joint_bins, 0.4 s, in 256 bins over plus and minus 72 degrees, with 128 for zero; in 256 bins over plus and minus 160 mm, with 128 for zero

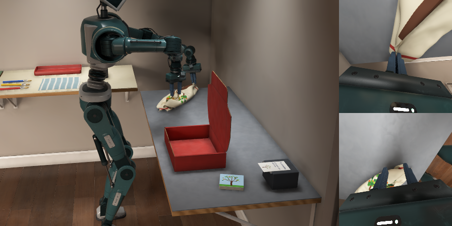R joints 93 19 -116 101 -92 64 -38, 405 -47 121, -1 0 -100, -86 -50 1, 42. L joints 66 40 -83 64 73 -66 -88, 581 311 61, 15 1 -99, -90 42 -14, 3. Torso joints 458. Base. Camera 35 -2467 996, 13 92 -38, 99 -14 -1

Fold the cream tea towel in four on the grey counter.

128 128 128 128 128 128 128 97 128 127 128 125 128 129 126 13 128 128 128 128
